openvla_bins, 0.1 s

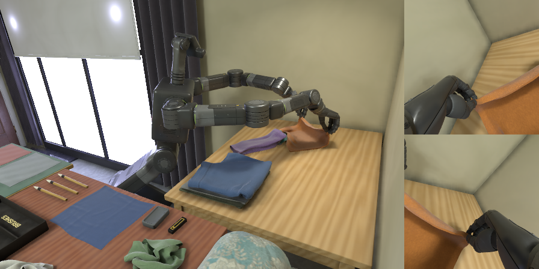R 599 -20 1328, 18 89 41, 95 -26 15, 0, tips 17 47 122, 21 58 127, 4 49 124, -12 47 121, -27 49 109. L 544 -104 1531, 18 89 42, -94 28 -18, 0, tips 17 -47 121, 22 -59 126, 5 -53 125, -12 -48 122, -27 -50 110. Base. Camera 1413, -7 -92 -40

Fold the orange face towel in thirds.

124 130 128 128 128 128 0 128 128 128 128 128 128 128 128 128 128 128 128 128 128 128 123 130 128 128 128 127 0 128 128 128 128 128 128 128 128 128 128 128 128 128 128 128 128 128 128
